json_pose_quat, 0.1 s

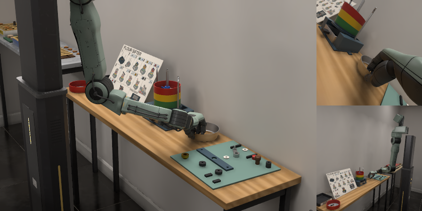R 521 -129 35, 36 22 -91, 78 47 42, 0, tips 20 47 148, 26 68 149, 6 64 148, -17 67 145. Base. Camera -748 -1855 966, 50 79 -35, 85 -53 0
{"arm": {"position": [0.521, -0.129, 0.035], "rotation": [0.107, 0.481, 0.849, 0.189], "gripper": 0.000, "thumb": [0.020, 0.047, 0.148], "index": [0.026, 0.068, 0.149], "middle": [0.006, 0.064, 0.148], "ring": [-0.017, 0.067, 0.145]}, "base": [0.000, 0.000, 0.000]}

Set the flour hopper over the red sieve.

{"arm": {"position": [0.521, -0.129, 0.037], "thumb": [0.022, 0.068, 0.140], "index": [0.026, 0.055, 0.145], "middle": [0.006, 0.059, 0.147], "ring": [-0.016, 0.063, 0.144]}}
